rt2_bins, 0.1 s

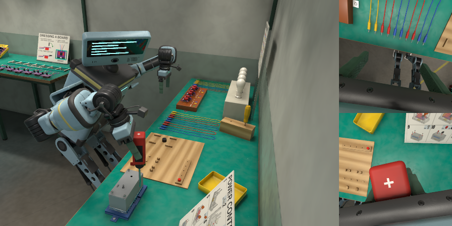R 533 -534 259, 39 15 -91, 36 -93 0, 42. L 364 208 211, 1 0 -100, 0 -100 0, 110. Base. Camera 832 -1155 732, -27 86 -43, 95 32 4

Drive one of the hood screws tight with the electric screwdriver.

0 119 119 127 128 128 122 209 128 128 128 128 128 128 0 128 128 128
